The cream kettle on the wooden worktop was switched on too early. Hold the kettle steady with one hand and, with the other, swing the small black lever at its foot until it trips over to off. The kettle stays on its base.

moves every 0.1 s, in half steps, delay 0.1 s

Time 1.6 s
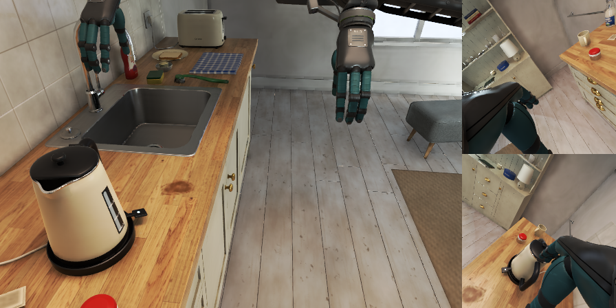C534 R435555425500600500484500401096t515488623i521606624m504606625r487607622e452442510 L552570396500600500515500599096t515512623i521394624m504394625r487393622e646533417

hold
Lt507496501i500497499m500499500
Lt537473501i501491496m500491499r500496499
Lt558443487i503475486m500478495r498487495
Lt550418467i505470479m500461483r496472485
Lt510413453i505470475m500465479r496469480
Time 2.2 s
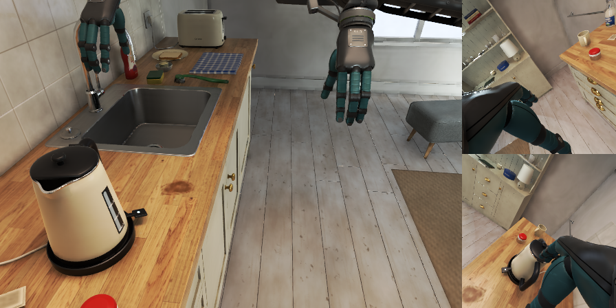C534 R435555425500600500484500401096t515488623i521606624m504606625r487607622e452442510 L552570396500600500515500599089t552488624i522385620m504383624r487388620e646533417

Lt485439464i503484485r497479484
Lm501491491r498489489
Lt488488493i500498497
Lt492495497i500499498
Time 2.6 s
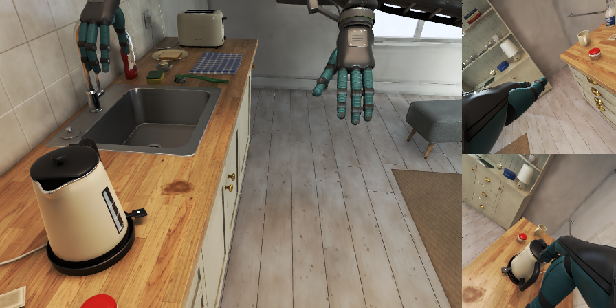C534 R435555425500600500484500401096t515488623i521606624m504606625r487607622e452442510 L552570396500600500515500599034t563401577i527357599m504348603r483358600e646533417

Lt495497499i500499499 B500500494
Li500500499 B500500480
Li500499499 B500500461
Li500499498 B500500446
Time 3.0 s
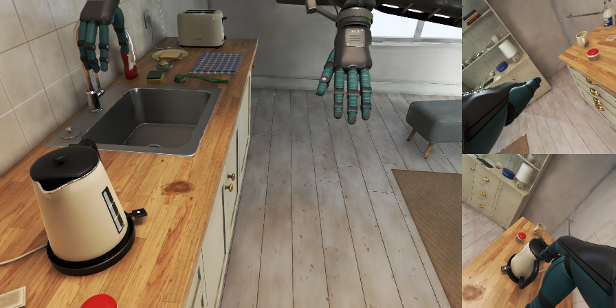C534 R432555429500600500481500402096t515488623i521606624m504606625r487607622e453442517 L548570397500600500518500598029t556396575i526358599m505347602r482355597e641533413

B500500439
B500500440
Li500501500 B500500450
Li500497496 B500500466
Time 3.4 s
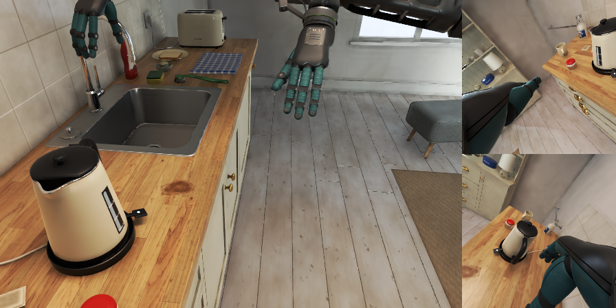C534 R421555451500600500466500406096t515488623i521606624m504606625r487607622e454442532 L531570402501600500533500594028t555396575i526359600m505347602r482355597e628533404

hold
Li501496495
hold
Li500501500
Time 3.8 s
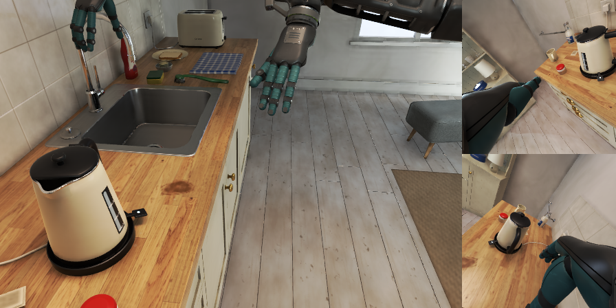C534 R418555460500600500461500408096t515488623i521606624m504606625r487607622e456442539 L525570404501600500538500592028t556396575i526359601m505347602r482355597e621533401

Li500497496
hold
hold
R500504490498504498500t500506501i500494501m500493500r500493500 L493502504498504502500
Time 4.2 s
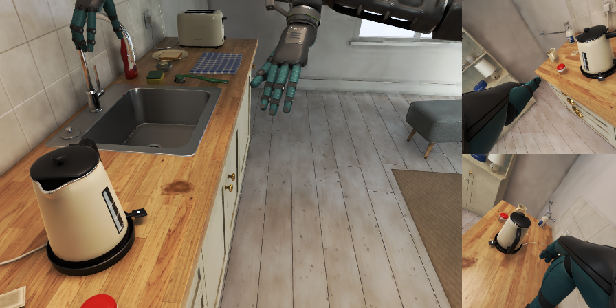C534 R418555460500600500461500408096t515488623i521606624m504606625r487607622e456442539 L525570404500600500538500592028t556396575i526359601m505347602r482355597e621533401

R497508478495510495500t500512501i500488501m500488500r500488500 L482506510496508503500
R497514458492518489500t500512501i500486501m500488500r500488500 L463514520493516506500i500501500
R494520442487526488500t500513500i500488500m500488500r500488500 L448520527489522508500i501497496
R494524432485530487500t500504500i500499500m500499500r500494500 L441524529488524511500
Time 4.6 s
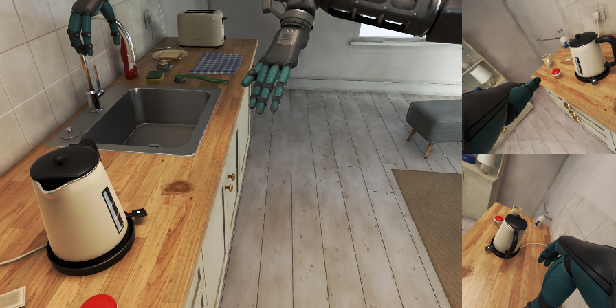C534 R418557453505600495452498412078t515500624i521592626m504594625r488594622e454443534 L520572407497600497546504589027t556396575i526361602m505347602r482355597e619534402

R496526429485530485500t500517500i500492500m500495500r500495500e476522442 L440524527488524511500
R496526429485530485500t500505500i500498500m500499500e471530451 L438526525488524511500e471508506
R496528431485532485500t501516499i500490500m500494500r500498500e470534455 L437526521488526513500i500501500e473506506
R496528431483532487500t500495500i500501500m500497500e469538459 L434526516488526513500i500497496e473508508
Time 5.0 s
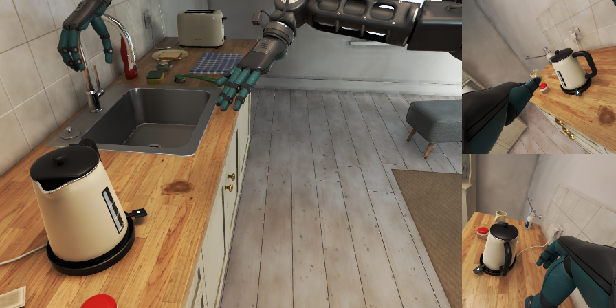C534 R416563437513597481431496427059t515513624i521585626m504589625r488588622e448449518 L505578412487599488562517577028t556396575i527360601m505347602r482355597e611537403

R498530433483530487500e468544464 L433528514488526511500e471512510
R497532435485530485500e465552470 L431528510488524511500e470512512
R499534435485532485500e462560475 L429530504488524513500e468510513
R499538437483532485500e458572482 L428532497488526513500
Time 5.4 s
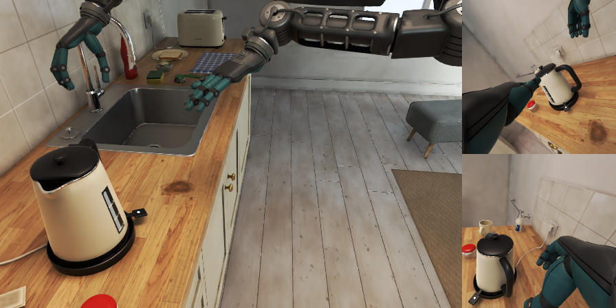C534 R416569424517594469418496443064t515508625i521586626m504587625r488587622e443456513 L492583414479596484572527565028t556396575i526359600m505347602r482355597e606538405

R502540440483530487500e457580489 L431536490488524511500i500501500
R502538451485526489500e462578496 L442532485489518508500i500497496
R503532465490520490500e471568500 L454526483493512507500
R504524479493514493500e480550502 L468516484497508505500
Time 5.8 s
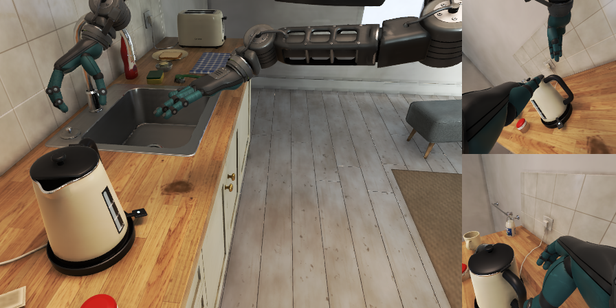C534 R416577413517588456408499461064t515508625i521586626m504587625r488587622e435471509 L478589412470593480578536551028t556396575i526360602m505347602r482355597e599540408

R501514487495508497500e487534505 L481510490
R501506494498504498500e493518504 L491502496i500501500
Re498506500 L498502498i501497496
R502500500
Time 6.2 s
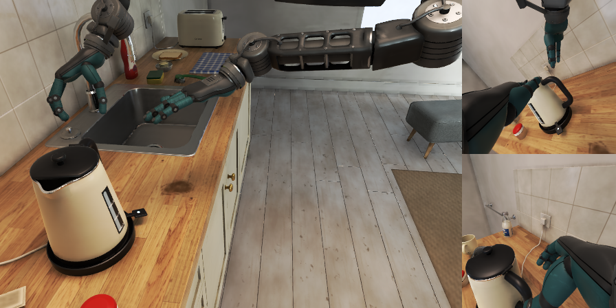C534 R417580410517587453406500466064t515508625i521586626m504587625r488587622e432479509 L474591410468593480579537548027t555396575i526361602m505347602r482355597e596540409

hold
Li500497496
Li500501500
L500502500i500497496
R500498500 L500506500
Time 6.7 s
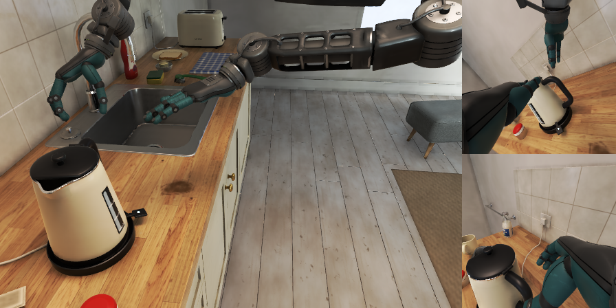C534 R417580410517587453406500466064t515508625i521586626m504587625r488587622e432479509 L474591410468593480579538548027t555396575i526361602m505347602r482355597e596540409

Re503502505 L500512500e500514500
Re506506507 L500518500e500522500
Re506506507 L500524500i500501500e500526500
Re507504507 L500528500i500497497e500528500
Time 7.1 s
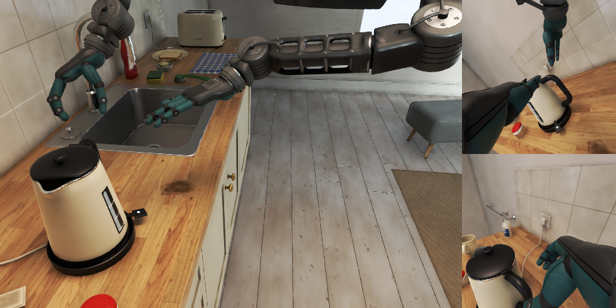C534 R417580410517587453406500466064t515508625i521586626m504587625r488587622e433479510 L474594410468593480579537548028t555396575i526359600m505347602r482355597e596543410

Re510506508 L500534500e500534500
R500498502e512508510 L500540502e500540500
Re514508509 L500540500i500500499e500542500
Re516508507 L500542500i500500499e500544500
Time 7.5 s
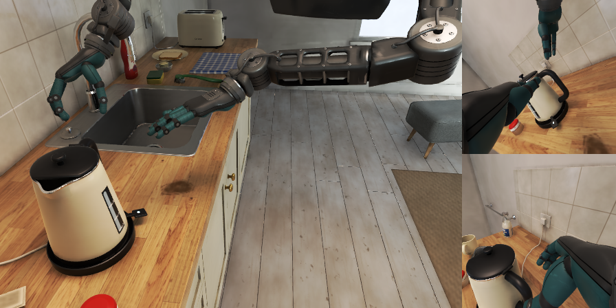C534 R417580410517587453406500466064t515508625i521586626m504587625r488587622e434481512 L474601410468593480579538548029t556396575i526357599m505347602r482355597e596550410

R500500500e518508507 L500542500i500500499e500542500
Re517508505 L500544500i501497496e500542500
Re519508504 L500542500e500542500
R500500500e521506504 L500540500e500542500
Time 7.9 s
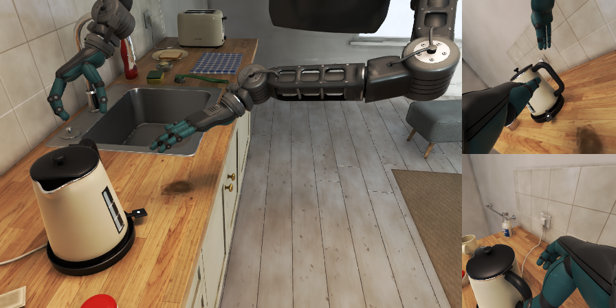C534 R417579410517587453406500466064t515508625i521586626m504587625r488587622e438483513 L474610410468593480579538548028t555396575i526360601m505347602r482355597e596559410

Re521506504 L500536500e500538500
R500500500e519506502 L500532500i500497496e500532500
Re515504501 L500528500e500526500
R500502500e512504500 L500522498e500522500
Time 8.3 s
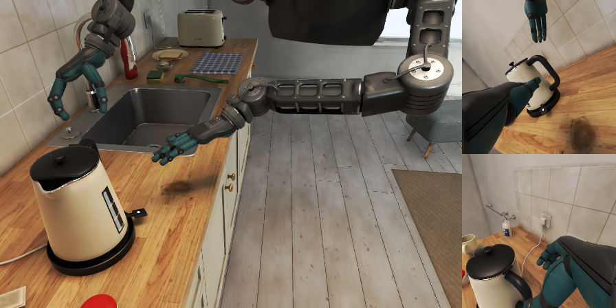C534 R417579410517587453406500466064t515508625i521586626m504587625r488587622e442484514 L474618410468593480579538548028t555396575i527360601m505347602r482355597e596568409

Re508504500 L500516498e500516500
L500510500
hold
hold
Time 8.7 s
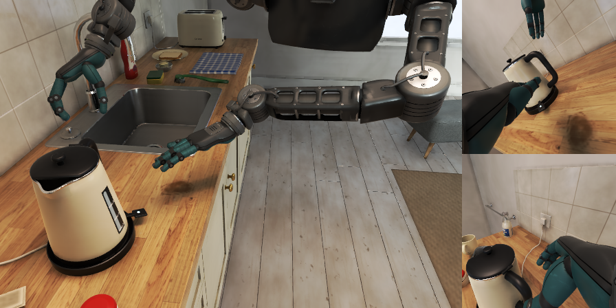C534 R417580410517587453406500466064t515508625i521586626m504587625r488587622e444485514 L474621410468593480579538548028t555396575i526360601m505347602r482355597e596570409

hold
R501516494t500504500i500496500m500495500r500495500e484522501 L500512500
R501534487e471544500 L500526498
R504554481m500495500r500495500e467558486 L500544498500498500500
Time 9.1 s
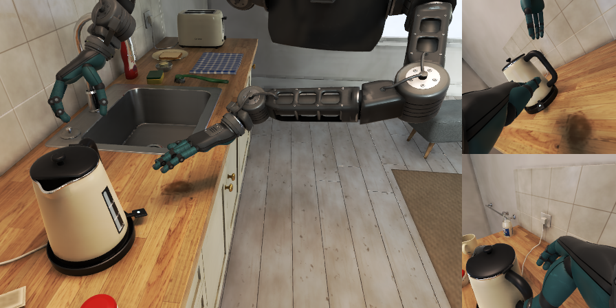C534 R417583409517587453406501466058t515510625i521583626m504583625r488584622e441489514 L474624410468593480579538548028t556396575i526360601m505347602r482355597e596572410

R507564474498500500500t500504500i500496500m500495500r500495500e474556471 L499556496
R508562472t500504500i500496500m500495500r500495500 L497562496
R509550476i500496500m500495500r500495500 L495562495
R505532483t500504500i500495500m500495500r500495500 L493558495502498500500
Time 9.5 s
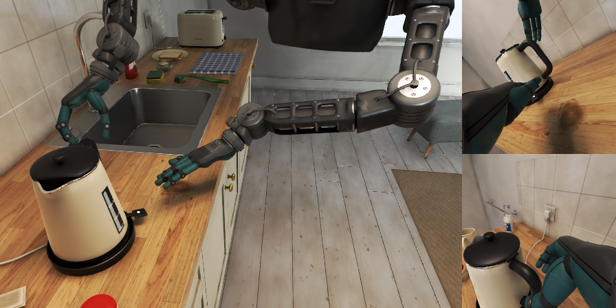C534 R418595404517587453406500466049t515514625i521579626m504577625r488578622e436499507 L474636409469593480579537549028t556396575i526360601m505347602r482355597e595577414

R502520491t500504500i500495500m500495500r500495500 L493556493e486520521
R501508496t500504500i500494500m500495500r500495500 L492548491e486514519
Rt500505500i500494500m500495500r500495500 L494544491e488514519
Rt500505500i500494500m500495500r500495500 L491536494e485512517
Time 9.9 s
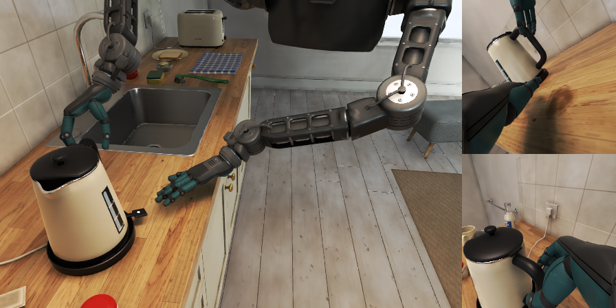C534 R419597402517586453406500466039t515518625i521573626m504572625r488572622e436501506 L473645408469593480578537550028t555396575i526360601m505347602r482355597e593580418

Rt500505500i500494500m500495500r500495500 L491530494
Rt500505500i500494500m500495500r500495500 L491522494
Rt500505500i500493500m500495500r500495500 L491516494e491514518
Rt500506500i500493500m500495500r500495500 L493510493e495516517
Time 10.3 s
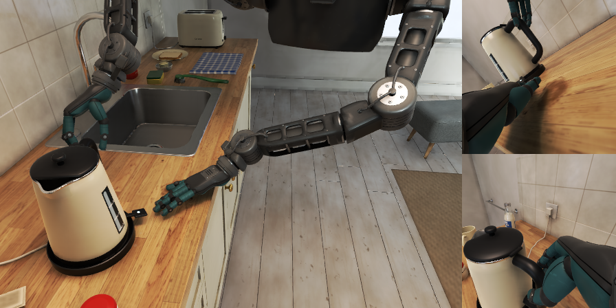C534 R419597402517586453406500466025t515525625i521565626m504565626r488565622e436501506 L470651406469593480578537550028t556396575i526360601m505347602r482355597e589583422

Rt500506500i500493500m500500499r500495500 L495506497e499514513
Rt500506499i500499499r500495500 L498502498e499506506
Rt500506500i500500499m500501500r500495500
Rt500507498i500492498m500497500r500495500
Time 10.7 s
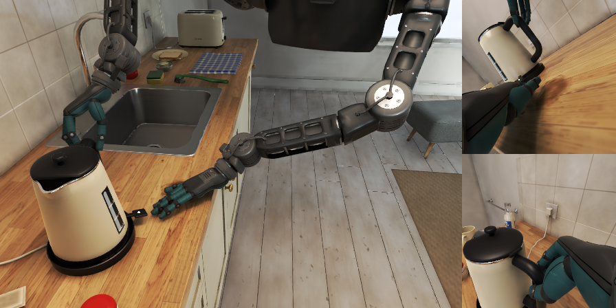C534 R419597402517586453406500466018t515531625i521563626m504565625r488559622e436501506 L470652406469593480578537550028t556396575i526360601m505347602r482355597e589585424

Rt501519493i499483495m500492498r500496500
R500500500t502524490i499480493m500490496 L500500498
R500502500t502526490i499481493 L490502492
R500504500t502528488i499480492m500491496r500495498 L478504484500502500500
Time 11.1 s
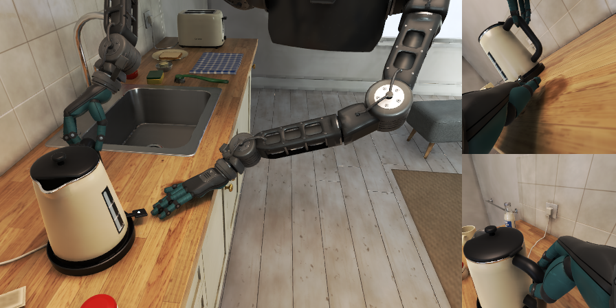C534 R419598402517586453406500466013t516533624i521559625m504563625r488556622e436501506 L470652405469593480578537550028t556396575i526360601m505347602r482355597e589585424

Rt503531485i499479491m501491496 L472504481
R500506502t503533484m501491496 L474504481
Rr501498499 L479502486i500497496
Rt498533485r500501500 L486500491i500497496
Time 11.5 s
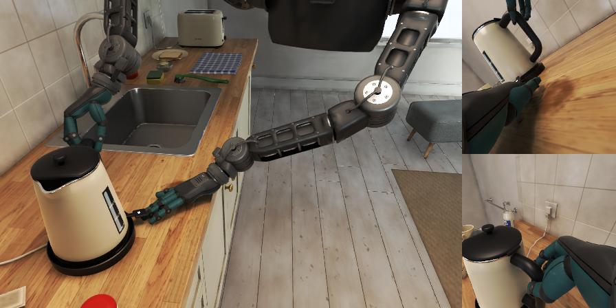C534 R418599403517586453406501467012t521533624i529557625m505561624r488551620e436502506 L464653402468593481579537549028t555396575i526359600m505347602r482355597e583584426

L493498493i501497495
Ri491480491r500499500 L497494496i501497495m499499499
L498488498i501497495m499498498
L498484498i500500499
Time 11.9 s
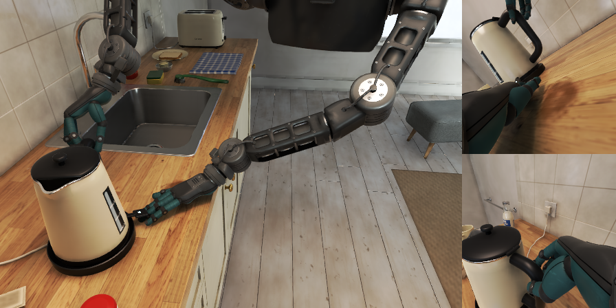C534 R418599403517586453406501467012t521533624i528557625m505562624r488552620e436502505 L463652401469593481579537549028t555396575i527358599m505349605r482355597e581583427

Rt497533485i492479491r500501500 L500482498i500501500m499497497
L500482498m499497497
L500482498i500497496m499496495
Rt497528488i498481492r501497499 L500490500m500497495
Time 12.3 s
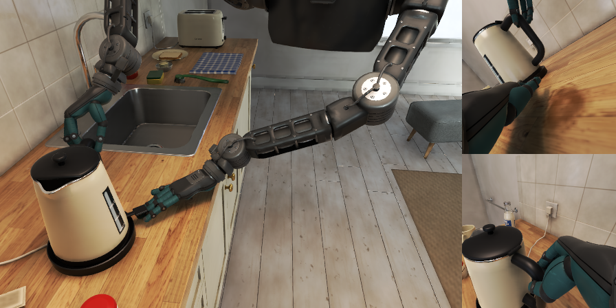C534 R419598402517587453406500466011t519534624i521558625m504563624r487554621e436502505 L462649401469593481579537549027t555396575i526361602m504348604r482355597e582582426

Rt497523491i500485494m500492498 L500492502m500497497
Rt497526489i500483493m500491497r501495498
Rt498529486i499481491m501490496r501494498 Lm501496495
Rt498531485i498480491 Lm501496494
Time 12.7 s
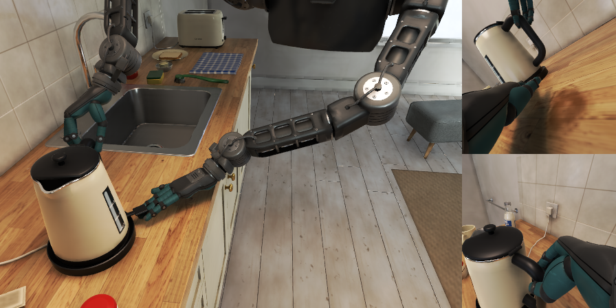C534 R419598402517587453406500466011t518534624i521558625m504562625r487554621e436501505 L463649401469593481579536550026t555396575i526360601m504350607r482355597e582581425

Rt498524490i500485494m501492497r501496498
R500500500t500508497i503494498m499498499r501498499 L503496504m501495493
R502498500t501498500i503501500m499501500r501500500 L510496508m502493491
R502496500t501497500i501504500m499504500r500503500 L524492516m501492490e529504484
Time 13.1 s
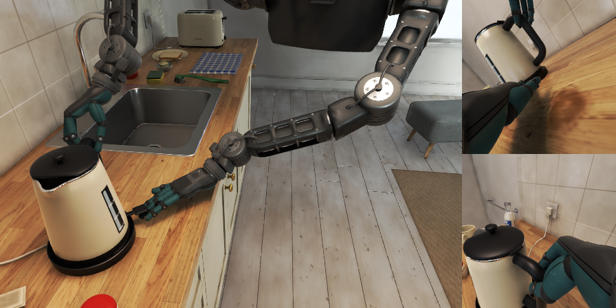C534 R419598402517587453406500466012t518533623i520558625m504563624r487555621e436502505 L463649401469593481579536550025t555396575i526360601m504352607r482355597e582581425

R500492502t500495500i501505500m500505500r500504500 L535488521m501492490e544506477
R497486505t498483500i501520499m500516500r500521500 L546480527m500493492e557508472
R494478509t498473501i501534499m500525501r500532500 L556474533m500493492e563508471
R493462518t498466501i500539499m500531501r500533501 L561468536m499500501e564502473
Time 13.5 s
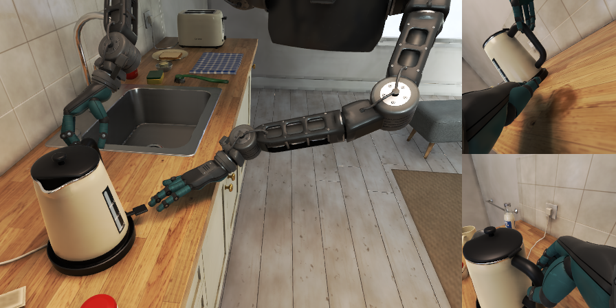C534 R418596403517586453406500466047t517517624i521579625m504579625r487575622e436500507 L473644407468593480579537549030t555396575i526360601m505343596r482355597e594583419

R491444526t499475500i500526499m500525500r500526501 L558464535e560496473
R488428533t499483498i499510500m500517500r500516499 L552456534m499503505e552492475
R486418533500500502500i500503499m500508499r500511499e523448552 L549452531m500502504e548490478
R488412531r500507499e524452556 L544452526e541488481
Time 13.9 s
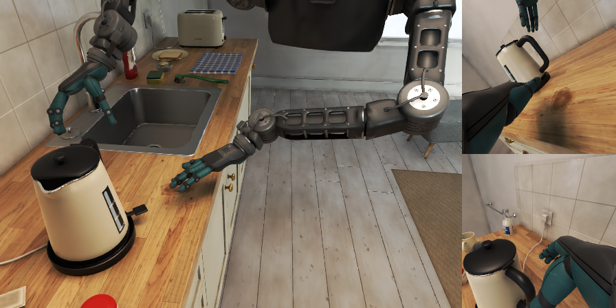C534 R417584409517586452406500466096t515490624i521605624m504605626r487601622e438493514 L483636414468593480579537549029t555396575i526360601m504345600r482355597e603582415

R490414529e520466557 L537458521e532488485
R492434520e510484549 L524470516
R495458513e504494530 L515482511
R497482507 L507492505
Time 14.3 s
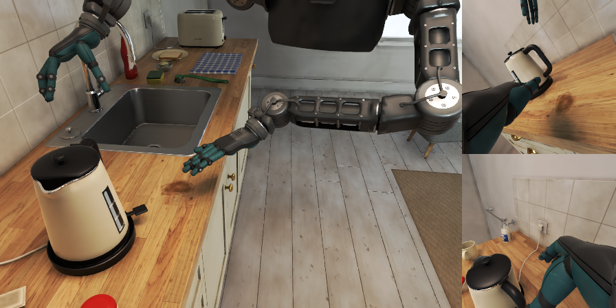C534 R415568414517586453406500466096t515488623i521602626m504606625r487606622e442486526 L490628418469593481579537549028t555396575i526360601m504346602r482355597e610580411

hold
hold
hold
hold
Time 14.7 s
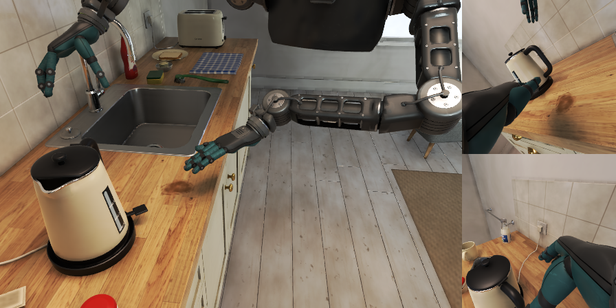C534 R415567414517586453406500466096t515488623i521602626m504606625r487606622e442486527 L490628418469593481579537549028t555396575i526360601m504346602r482355597e611580411

hold
hold
hold
hold
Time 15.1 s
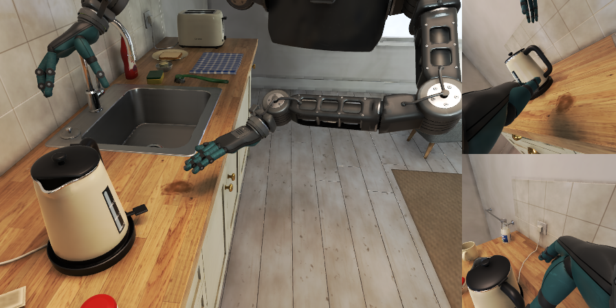C534 R415567414517586453406500466096t515488623i521602626m504606625r487606622e442486527 L490628418469593481579537549028t555396575i526360601m504346602r482355597e611580411

hold
hold
hold
hold
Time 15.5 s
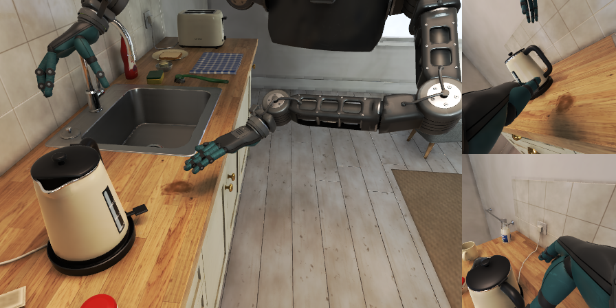C534 R415567414517586453406500466096t515488623i521602626m504606625r487606622e442486527 L490628418469593481579537549028t555396575i526360601m504346602r482355597e611580411

done
